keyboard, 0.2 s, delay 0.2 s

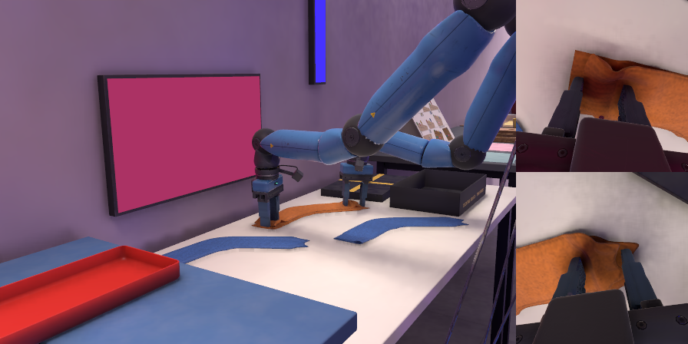R 295 387 1502, -7 100 -1, 100 7 7, 44. L 23 386 1330, 3 100 6, 49 -6 87, 43. Base. Camera 403, -1 18 98, 100 3 0

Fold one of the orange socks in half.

R> a2 f1 L> d1 w2
